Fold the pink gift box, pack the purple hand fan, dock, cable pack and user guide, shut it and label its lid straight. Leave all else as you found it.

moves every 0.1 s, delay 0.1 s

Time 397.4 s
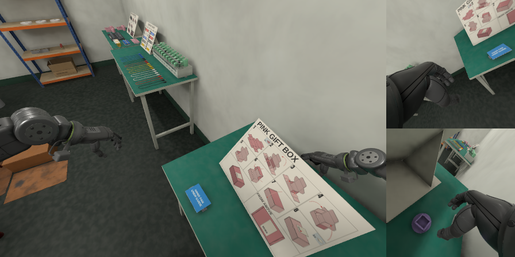C546 R618645324497600498456500590058t513504605i520574605m506574606r492534556l482533550e627564241 L432602321500600500429500430031t513482604i517439605m503439605r490438602l477437591e371554245

hold
R499500499500500500500
hold
hold
R495509496500502500500
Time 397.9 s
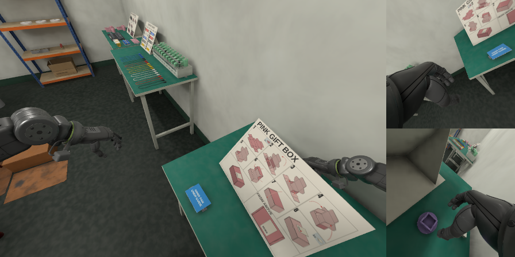C546 R617648323497600498456500590058t513504605i520574605m506574606r492534556l482533550e627564242 L432602321500600500429500430031t513482604i517439605m503439605r490438602l477437591e371554245

R488523491501505499500
R487534490501506499500
R491537492
R497533497
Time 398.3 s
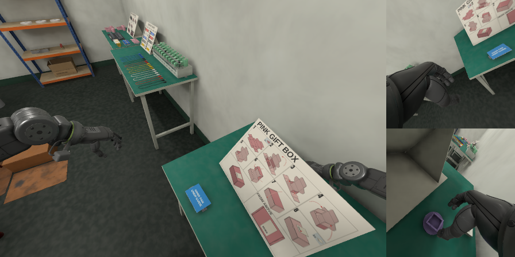C546 R614656321497600499461500592058t513504605i520574605m506574606r492534556l482533550e626568243 L432602321500600500429500430031t513482604i517439605m503439605r490438602l477437591e371554245

R500527499
R501517499
hold
hold
